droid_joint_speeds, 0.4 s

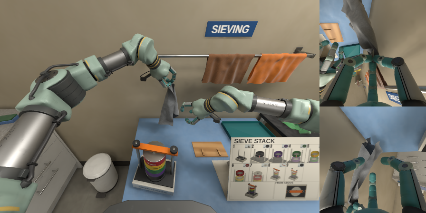R joints 95 49 -95 114 -129 61 114, 584 -146 1078, 56 39 -73, -56 83 1, 45, tips 0 -31 147, 26 15 147, -27 15 147. L joints 101 13 -80 69 -113 75 75, 678 -54 1215, 46 -49 -74, 77 63 7, 3, tips 0 10 144, 8 -4 144, -8 -5 144. Torso joints 417. Base. Head 0 36. Camera 115 -1 1467, 81 0 -59, 0 -100 0

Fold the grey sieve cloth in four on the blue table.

[-0.17, -0.02, 0.07, -0.16, 0.17, -0.38, -0.28, 0.66, 0.000, -0.003, 0.000, 0.000, 0.002, 0.000, -0.001, 0.003, 0.000, 0.08, 0.00, 0.02, -0.07, 0.06, 0.08, -0.09, 1.00, 0.000, 0.000, 0.000, 0.000, 0.000, 0.000, 0.000, 0.000, 0.000, 0.000, 0.000, 0.000, 0.000, 0.00, 0.00]
